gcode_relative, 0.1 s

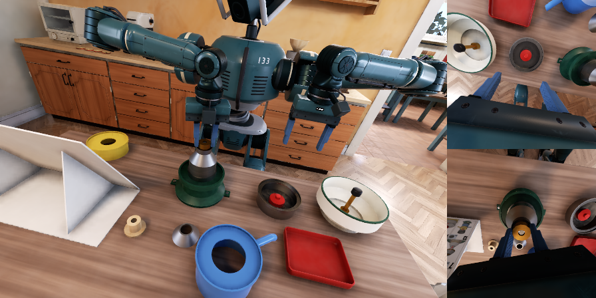R 378 -60 184, 0 0 -100, -33 94 0, 35. L 347 207 225, 0 0 -100, 0 -100 0, 82. Base. Camera 852 41 481, -84 -8 -54, -17 98 13

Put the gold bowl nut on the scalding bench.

T1 G91 G1 X0.0 Y0.0 Z0.0 A0.1 B-0.1 C11.8 S0.3
